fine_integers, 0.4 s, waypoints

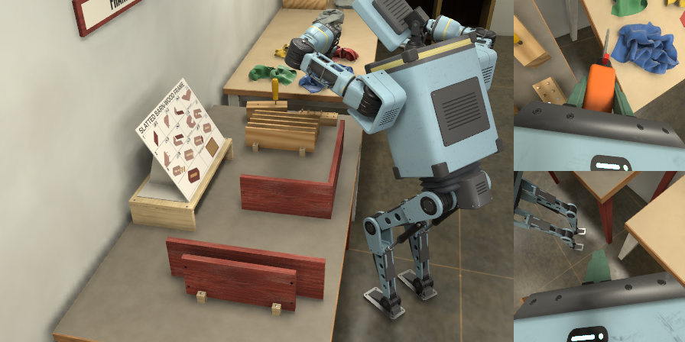R 488 -349 176, -19 61 -77, 96 29 0, 0. L 620 66 224, 48 -10 -87, 11 -98 17, 42. Base. Camera -1150 1452 1117, 72 -42 -55, -52 -85 -3
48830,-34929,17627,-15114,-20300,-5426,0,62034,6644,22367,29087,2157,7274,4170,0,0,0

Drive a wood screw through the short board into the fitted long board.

48817,-34936,17627,-15116,-20300,-5426,11,59152,6550,22363,30791,-4286,7942,3169,7,11,4
